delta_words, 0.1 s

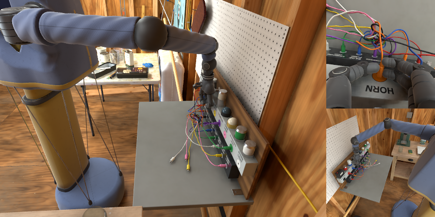R 264 668 1064, 7 100 2, -16 -1 99, 5, tips 0 -14 158, 15 12 160, -15 15 161. Base. Camera 837, 1 54 84, 100 -1 0

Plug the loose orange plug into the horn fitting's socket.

R right 2 down 1 tipaway 0 open 11t500492501i500508500m500505499 B500500500
